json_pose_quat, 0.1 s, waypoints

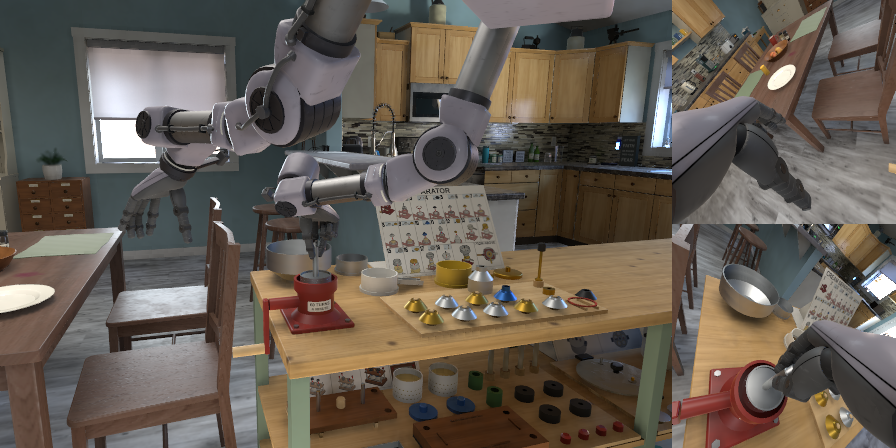R 470 -310 968, 0 -4 -100, 13 -99 4, 4, tips 16 36 124, 21 55 125, 5 56 124, -12 43 55, -28 40 50. L 641 -27 1046, 0 0 -100, -100 0 0, 96, tips 15 12 123, 26 -105 124, 5 -106 125, -16 -106 122, -40 -102 103. Base. Camera -76 605 1241, 46 -87 -19, -88 -47 0
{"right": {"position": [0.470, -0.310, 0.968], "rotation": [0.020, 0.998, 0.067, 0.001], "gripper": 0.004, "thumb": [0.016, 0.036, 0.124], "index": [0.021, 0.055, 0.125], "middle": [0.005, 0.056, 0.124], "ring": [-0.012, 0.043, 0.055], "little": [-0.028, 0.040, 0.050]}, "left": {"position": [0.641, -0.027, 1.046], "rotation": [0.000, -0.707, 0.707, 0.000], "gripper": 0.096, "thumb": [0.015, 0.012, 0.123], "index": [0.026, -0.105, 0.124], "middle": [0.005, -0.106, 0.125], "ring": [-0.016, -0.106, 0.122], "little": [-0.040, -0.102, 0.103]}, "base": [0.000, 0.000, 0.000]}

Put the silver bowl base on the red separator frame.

{"right": {"rotation": [0.020, 0.999, 0.032, 0.000], "gripper": 0.000, "thumb": [0.018, 0.059, 0.115], "index": [0.020, 0.043, 0.120], "middle": [0.005, 0.045, 0.118], "ring": [-0.012, 0.044, 0.055], "little": [-0.027, 0.040, 0.051]}}
